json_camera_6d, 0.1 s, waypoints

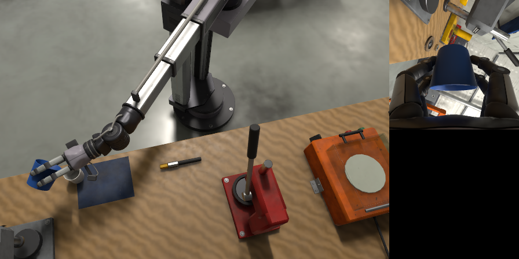R -461 141 889, -87 48 -11, 13 2 -99, 59, tips 19 -39 146, 18 36 147, -18 37 146, -18 -38 146. Camera 1069, 3 -43 -90
{"arm": {"position": [-0.461, 0.141, 0.889], "rotation": [0.474, 0.877, 0.078, 0.131, 0.017, -0.991], "gripper": 0.059, "thumb": [0.019, -0.039, 0.146], "index": [0.018, 0.036, 0.147], "middle": [-0.018, 0.037, 0.146], "ring": [-0.018, -0.038, 0.146]}}

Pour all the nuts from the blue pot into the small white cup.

{"arm": {"position": [-0.461, 0.147, 0.902], "rotation": [0.477, 0.874, 0.094, 0.135, 0.033, -0.990], "gripper": 0.044, "thumb": [0.019, -0.019, 0.142], "index": [0.018, 0.008, 0.140], "middle": [-0.018, 0.009, 0.139], "ring": [-0.018, -0.010, 0.139]}}
